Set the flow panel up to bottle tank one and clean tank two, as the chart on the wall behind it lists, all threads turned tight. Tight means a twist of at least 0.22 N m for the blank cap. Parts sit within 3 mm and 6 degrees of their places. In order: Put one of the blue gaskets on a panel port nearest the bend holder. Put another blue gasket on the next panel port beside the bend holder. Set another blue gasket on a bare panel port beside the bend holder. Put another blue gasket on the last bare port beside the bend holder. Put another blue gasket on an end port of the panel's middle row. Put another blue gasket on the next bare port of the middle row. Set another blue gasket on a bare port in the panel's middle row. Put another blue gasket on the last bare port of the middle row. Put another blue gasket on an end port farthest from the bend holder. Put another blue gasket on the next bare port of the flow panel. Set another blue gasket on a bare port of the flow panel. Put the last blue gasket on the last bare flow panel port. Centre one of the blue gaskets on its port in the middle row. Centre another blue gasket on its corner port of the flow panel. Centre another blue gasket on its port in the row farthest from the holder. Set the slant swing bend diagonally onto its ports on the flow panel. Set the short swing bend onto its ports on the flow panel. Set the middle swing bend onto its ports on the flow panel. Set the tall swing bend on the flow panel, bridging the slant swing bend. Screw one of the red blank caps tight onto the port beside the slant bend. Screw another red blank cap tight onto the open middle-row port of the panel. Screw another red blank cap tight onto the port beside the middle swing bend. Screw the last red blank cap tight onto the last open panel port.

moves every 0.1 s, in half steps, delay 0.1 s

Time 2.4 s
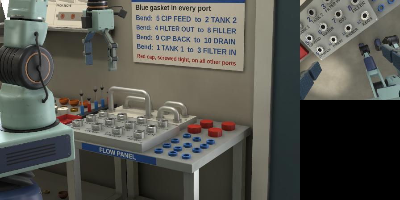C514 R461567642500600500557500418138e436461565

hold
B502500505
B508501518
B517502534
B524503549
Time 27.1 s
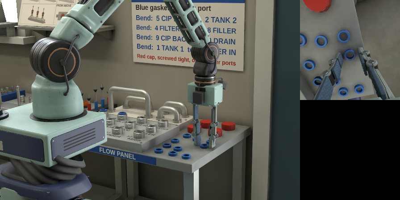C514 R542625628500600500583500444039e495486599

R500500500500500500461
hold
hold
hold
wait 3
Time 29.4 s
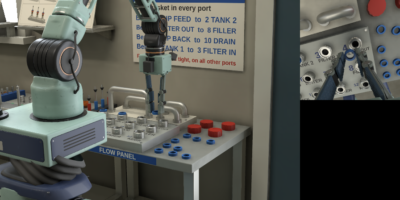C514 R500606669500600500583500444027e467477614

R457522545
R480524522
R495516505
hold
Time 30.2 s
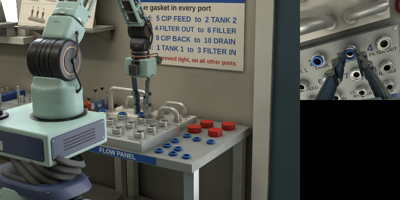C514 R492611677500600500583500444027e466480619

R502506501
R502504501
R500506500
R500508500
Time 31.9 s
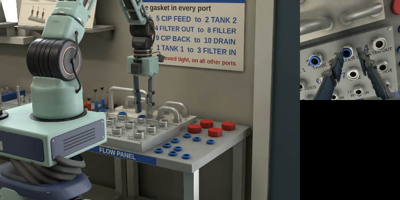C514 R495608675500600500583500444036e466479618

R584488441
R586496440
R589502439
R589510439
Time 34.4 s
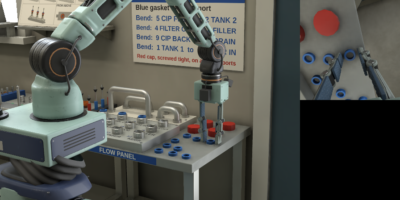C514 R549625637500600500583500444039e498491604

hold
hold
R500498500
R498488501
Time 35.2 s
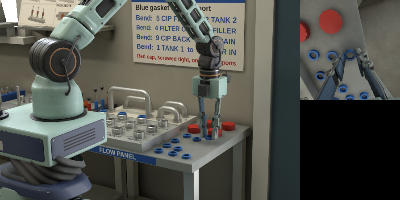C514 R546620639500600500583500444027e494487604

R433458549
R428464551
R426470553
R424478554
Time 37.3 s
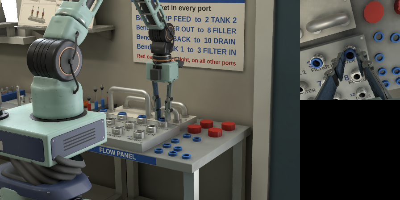C514 R510613665500600500583500444027e474480615

hold
R500502500500500500510
R500502500500500500509
hold
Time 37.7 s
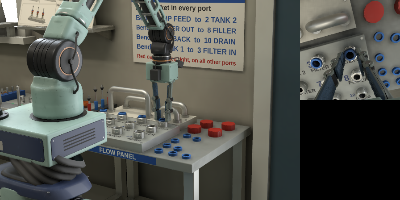C514 R510613665500600500583500444033e474480615

hold
R502494499
R505482497
R521476485500492500500
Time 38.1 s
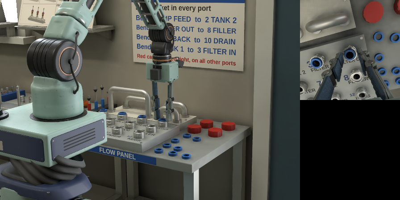C514 R511612665500600500583500444036e474480615

R548482465500482500500
R571496450499472502503
R583510443499466502500
R584526441500464500500
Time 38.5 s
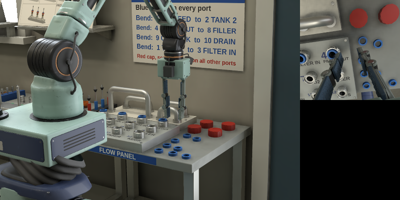C514 R522609657500600500591500458039e479479609

R576538446500466500500
R558540460500474500500
R533536478501486498500
R512524493501494498500
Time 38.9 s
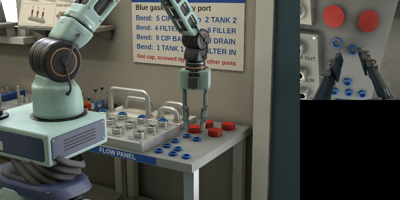C514 R537617646499600500598501479039e491485604

hold
R501502498
hold
hold
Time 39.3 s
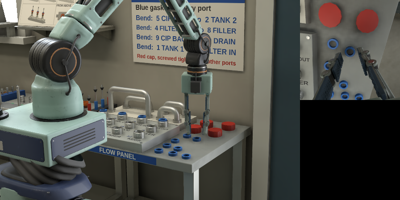C514 R538620645500600500598500481039e493486605

R499512502
R499522502
R500524500
R500518500
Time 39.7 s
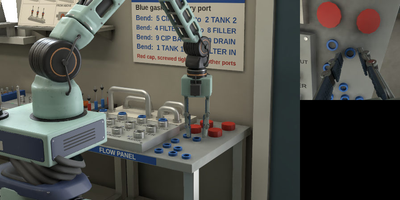C514 R538623646500600500598500481039e494488605

R500510500
R502504501
R500502500
R500502500500500500461
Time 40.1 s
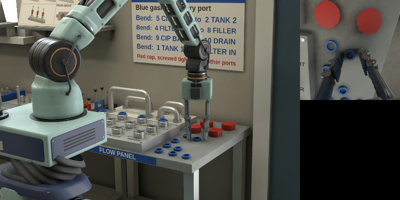C514 R538625645500600500598500481039e495489606

hold
hold
hold
hold
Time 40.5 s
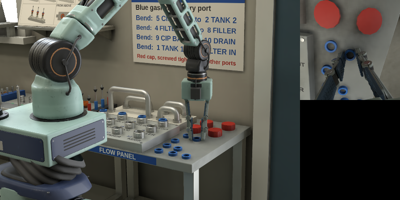C514 R538625645500600500598500481026e495489606

hold
R498492499
R498478501
R483460508
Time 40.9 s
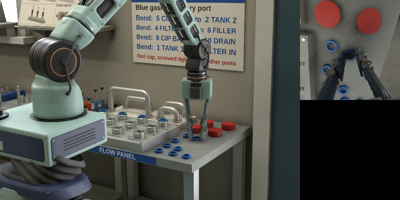C514 R538624645500600500598500481025e494489606

R458446518
R435444528
R418452536
R409462540
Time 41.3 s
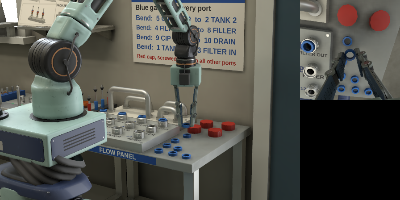C514 R527612650500600500598500481025e486481605

R406470541
R404474543
R404478543
R404482543
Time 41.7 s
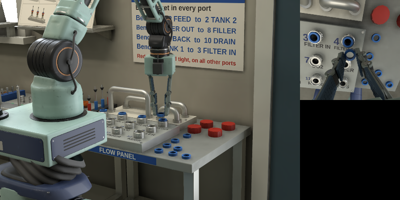C514 R503605661500600500598500481025e471474607

R401486544
R402490542
R401492544
R403494545
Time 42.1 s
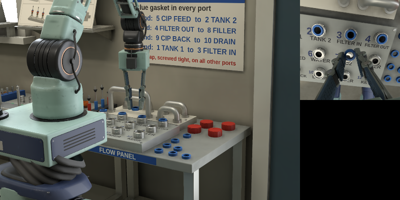C514 R484603669500600500598500481025e464472609

R403498545
R402502542500500500500
R404506543
R406516543
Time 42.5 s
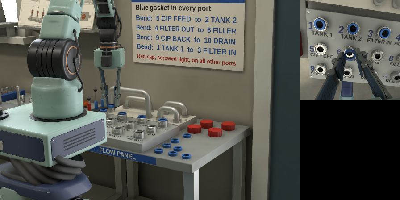C514 R463603679500600500598499480025e455473614

R411526539
R435532528
R467532516
R488524507
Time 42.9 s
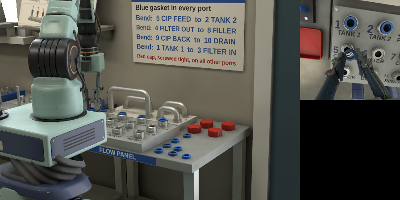C514 R446609687501600500598499480025e447479624

hold
hold
hold
hold
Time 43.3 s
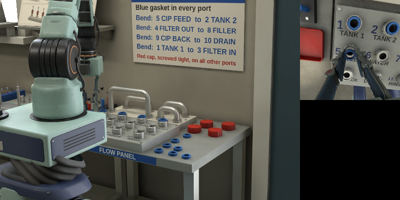C514 R445611687500600500598500480025e448479624

R500504500
R500506500
R500506500
R500506500
R500508500
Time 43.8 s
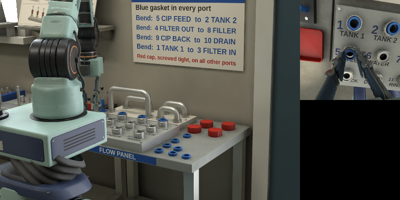C514 R445612687500600500598500481025e448480625

R500508500
hold
hold
R500500500
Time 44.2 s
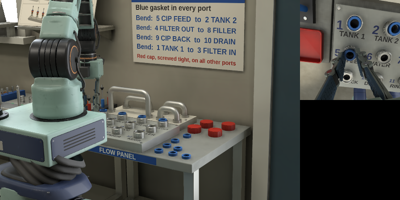C514 R445613687500600500598500481025e448480626

hold
R500500500500500500510
hold
hold
hold
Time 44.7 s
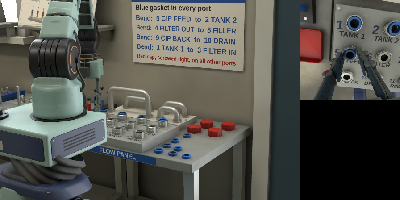C514 R445613687500600500598500481036e448480626

hold
R502488499
R508476492
R529472475
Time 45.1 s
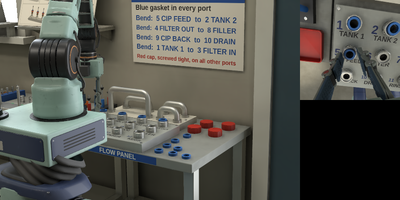C514 R446611687500600500598500480036e448480625

R551474456500498500503
R567482443500496500500
R575488437500492500500
R578494434500492500500
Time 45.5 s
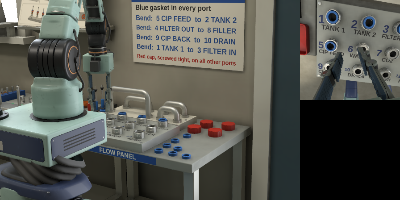C514 R460606675500600501599500484039e453473614

R580498432498492499500
R579502434498492499500
R577504436500492500500
R578506432500492500500
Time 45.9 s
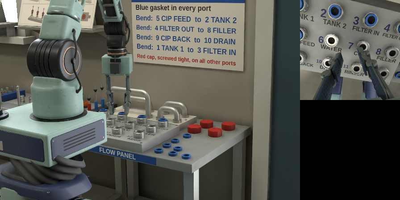C514 R477606660500600501599500490039e460469605

R578506434498492499500
R577508436498492499500
R577512436498492499500
R578514434501494498500
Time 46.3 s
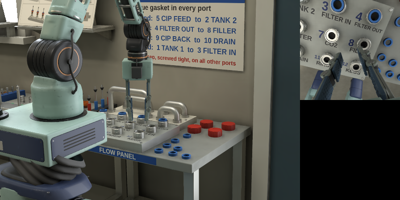C514 R494608645499600500600501496039e467469599

R578516434501492498500
R577518436498492499500
R577522437498492499500
R570528440
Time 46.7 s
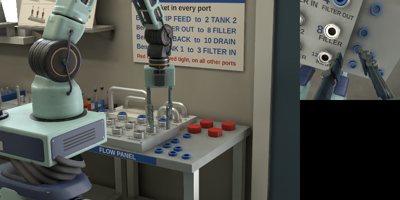C514 R509612632500600500600500501039e474470595

R561532448501496498500
R540532467
R518526486
R505514495
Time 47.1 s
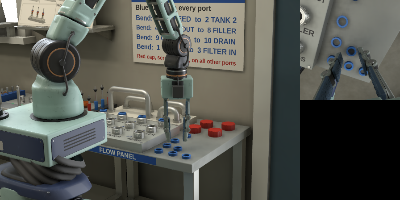C514 R521619623500600500600500504039e485475592

hold
hold
R499500502
R499502502
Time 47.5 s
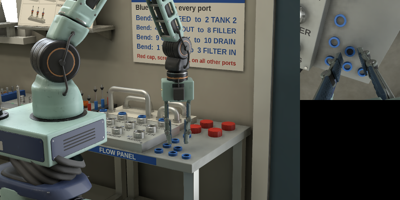C514 R521620622500600500600500504039e485475592

R499512502
R502520501
R502522501
R500518500
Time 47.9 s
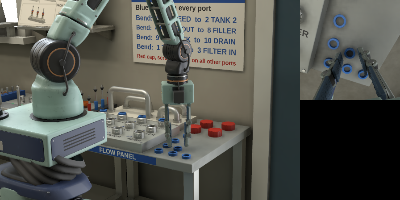C514 R521623623500600500600500504039e486476594

R500512500
R500506500
hold
hold
